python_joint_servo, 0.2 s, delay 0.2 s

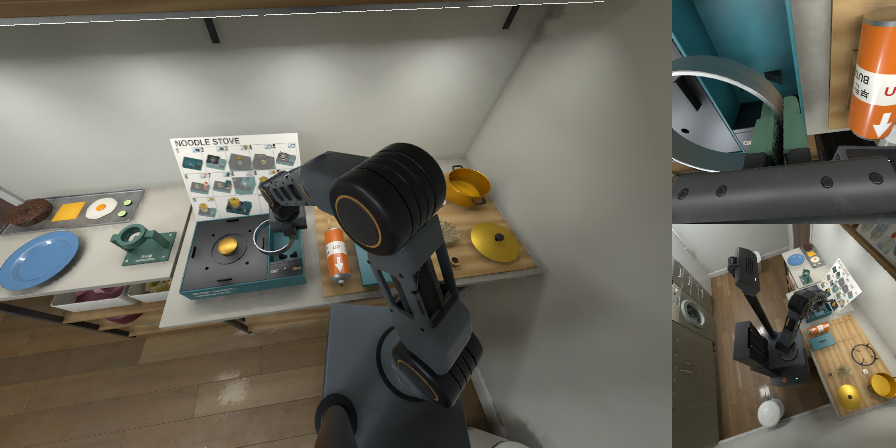R joints -47 27 105 -1 49 35, 366 327 138, 0 -1 -100, 22 -98 1, 5. Torso joints 478. Base. Camera 12 172 715, 57 4 -82, 7 -100 0
arm.servo_j([-0.821, 0.473, 1.830, -0.009, 0.848, 0.606])
arm.gripper.move(0.005)
torso.move(0.478)
base.move(0.000, 0.000, 0.000)

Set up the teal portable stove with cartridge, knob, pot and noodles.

arm.servo_j([-0.989, 0.693, 1.472, 0.000, 0.980, 0.769])
arm.gripper.move(0.000)
